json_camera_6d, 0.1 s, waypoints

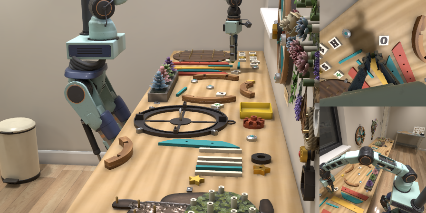R 370 -249 2513, 3 96 29, -40 28 -87, 16. Base. Camera 1368, -3 -96 -29
{"arm": {"position": [0.370, -0.249, 2.513], "rotation": [0.915, 0.088, -0.394, -0.403, 0.280, -0.872], "gripper": 0.016}, "base": [0.000, 0.000, 0.000]}

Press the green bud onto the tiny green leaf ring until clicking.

{"arm": {"position": [0.298, -0.283, 2.461], "rotation": [0.915, 0.095, -0.392, -0.403, 0.274, -0.874], "gripper": 0.010}, "base": [0.000, 0.000, 0.000]}
